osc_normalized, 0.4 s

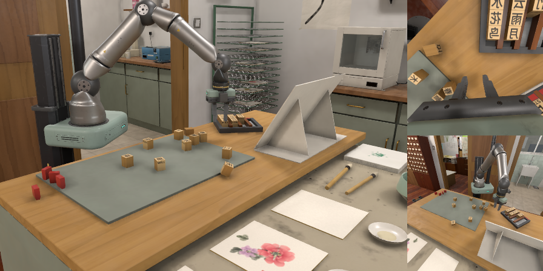R 592 74 84, 0 0 -100, 89 45 0, 35. Base. Camera 835 -1341 468, -21 93 -30, 98 22 1

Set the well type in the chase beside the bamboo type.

[-0.199, -0.618, 0.003, 0.005, 0.005, 0.089, 0.37, 0.000, 0.000, 0.000]
